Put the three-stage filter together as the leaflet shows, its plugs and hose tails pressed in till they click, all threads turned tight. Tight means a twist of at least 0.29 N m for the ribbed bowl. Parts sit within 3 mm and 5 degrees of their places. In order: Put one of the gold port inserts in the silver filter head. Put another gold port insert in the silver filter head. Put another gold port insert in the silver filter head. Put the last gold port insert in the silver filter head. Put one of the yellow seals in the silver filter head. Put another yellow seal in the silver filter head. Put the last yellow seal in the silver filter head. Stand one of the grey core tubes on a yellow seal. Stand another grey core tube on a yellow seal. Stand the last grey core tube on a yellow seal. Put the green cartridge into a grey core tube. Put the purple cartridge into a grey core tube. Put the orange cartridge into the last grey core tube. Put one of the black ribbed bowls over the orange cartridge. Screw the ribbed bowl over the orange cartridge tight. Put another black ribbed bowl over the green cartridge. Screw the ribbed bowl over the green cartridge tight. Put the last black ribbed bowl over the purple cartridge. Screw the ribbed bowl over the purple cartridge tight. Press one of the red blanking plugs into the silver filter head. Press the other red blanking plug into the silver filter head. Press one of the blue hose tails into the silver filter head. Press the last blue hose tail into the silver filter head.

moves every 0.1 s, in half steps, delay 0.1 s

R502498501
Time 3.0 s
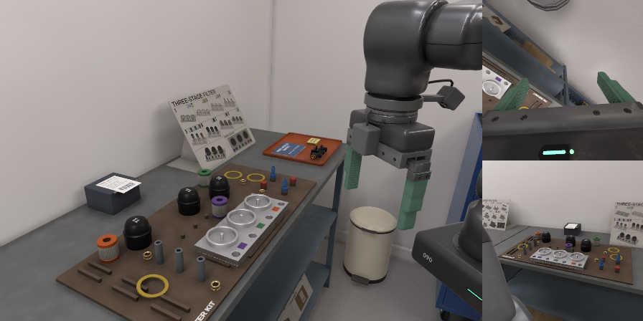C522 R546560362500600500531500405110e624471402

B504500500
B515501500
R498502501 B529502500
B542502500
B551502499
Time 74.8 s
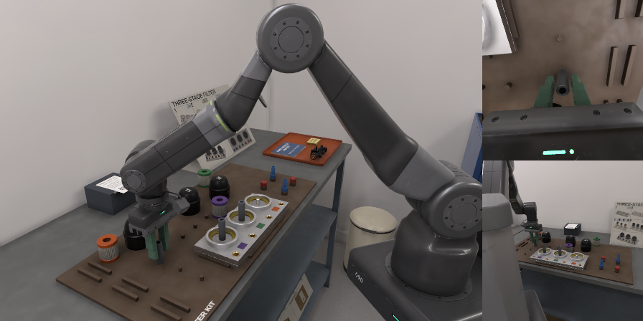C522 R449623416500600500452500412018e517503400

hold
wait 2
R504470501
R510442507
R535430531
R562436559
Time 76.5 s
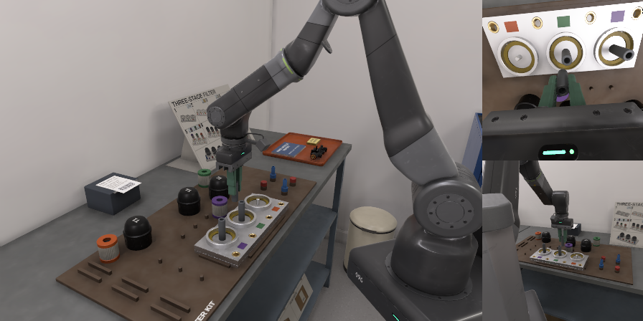C522 R495605462500600499452499412017e548482421

R562522561
R538536536
R517526515
hold
hold
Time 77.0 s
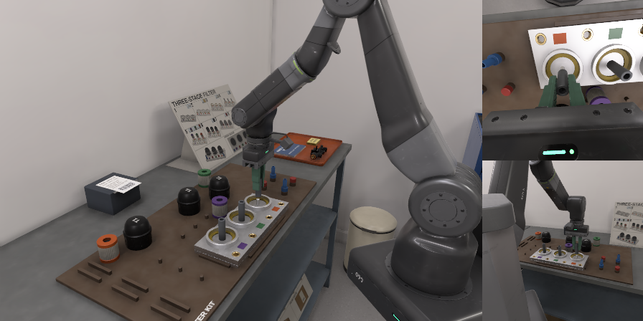C522 R509611476500600499452500412017e550483429

hold
R501500498
hold
R501500498
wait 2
R501504498
R501510498
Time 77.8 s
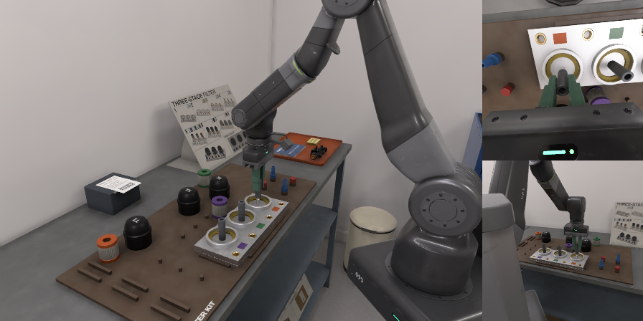C522 R509611476500600500452500412017e550484430

R501514498
R501514498
R501516498
R501520498
R501516498
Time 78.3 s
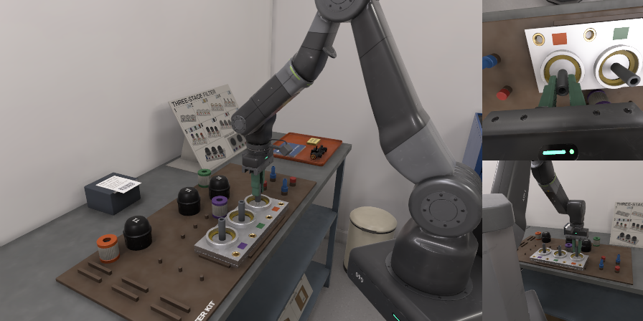C522 R509616476500600500452500412017e548485431

R501512498
hold
hold
R501502498500500500513
hold
hold
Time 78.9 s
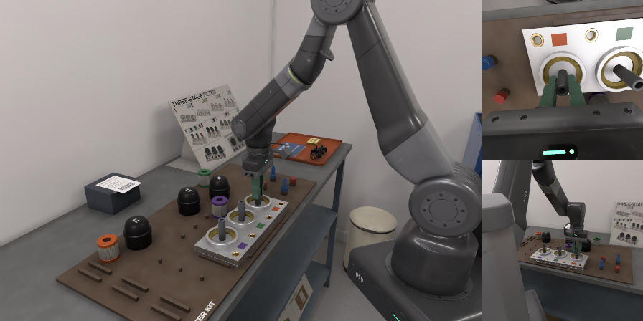C522 R509618476501600500452500412017e546487432

hold
R502494499
R502472499
R501446498
R497416503
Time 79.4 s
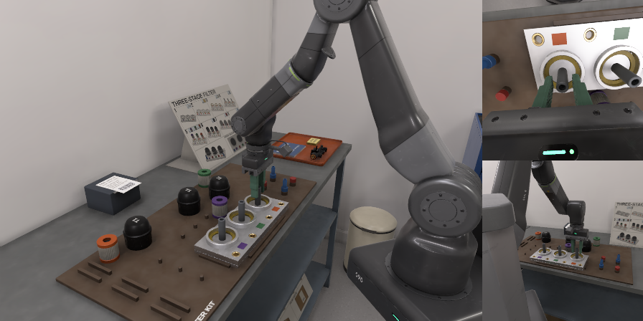C522 R509614476500600500452500412030e547486431

R489398511500500500532
R468408533
R445432555
R428466571500500500500
R420498577
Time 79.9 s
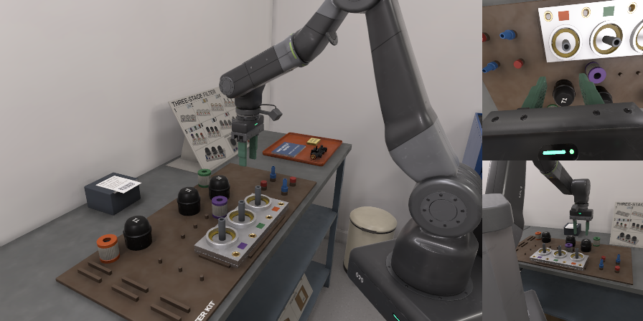C522 R500592485500600500452500412061e554481428

R418520579
R420530577
R423534576
R425540575
R429552569
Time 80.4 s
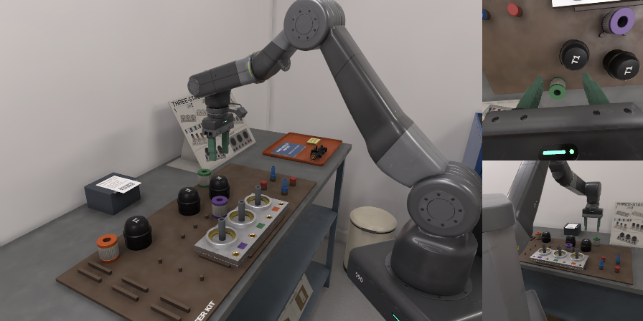C522 R477599507501600499452500412062e536499443

R437562561
R460562541
R482554520
R495530505
R500508500
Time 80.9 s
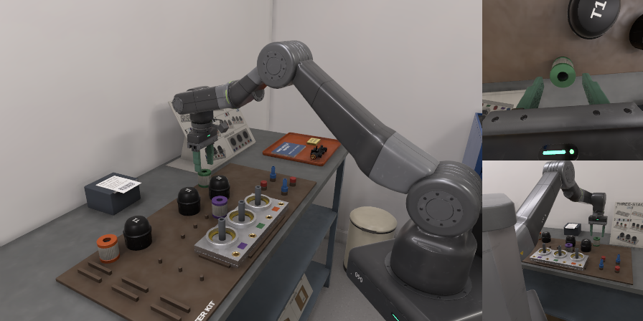C522 R465614519501600499452500412062e523520455

R502500499
hold
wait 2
R502496499
R504496499
hold
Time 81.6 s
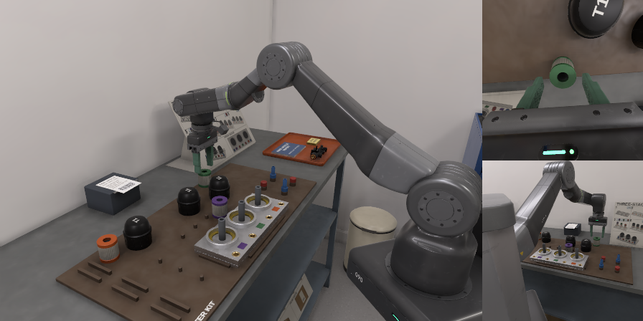C522 R465615519500600500452500412062e523521455

hold
hold
R502514499
R501532496
R501536496
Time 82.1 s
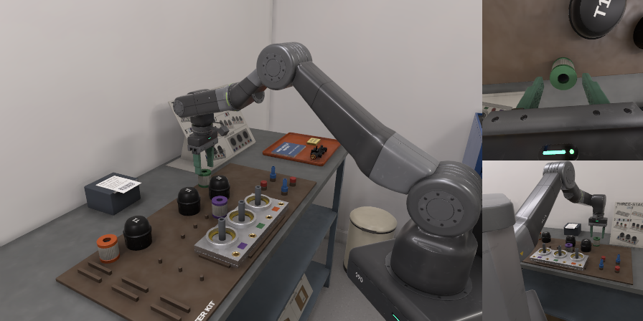C522 R466617519500600500452500412062e523521455

R502526499
R502516499
R502510499
R502504499
hold
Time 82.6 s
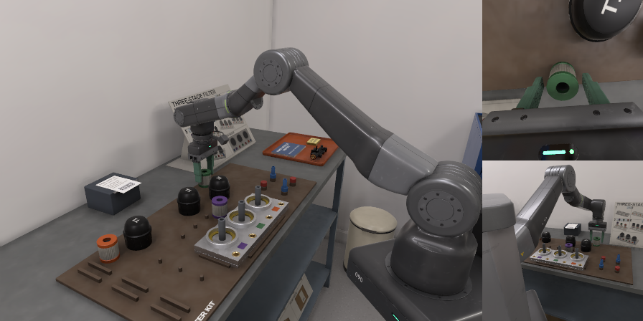C522 R465623519500600500452500412062e521524456

R502498499500500500476
hold
hold
hold
hold
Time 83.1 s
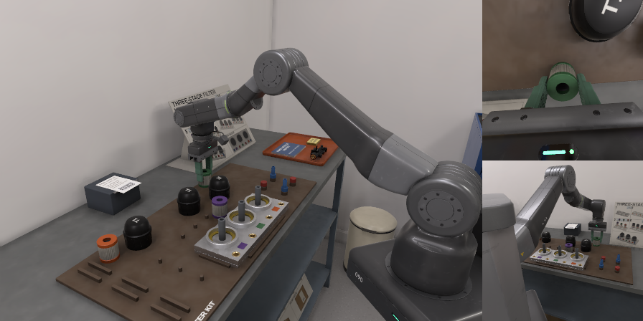C522 R465623519500600500452500412045e521524456

hold
hold
R502498499500500500490
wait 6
R502472499
R506442493
R512414479
R522404458
R532412436
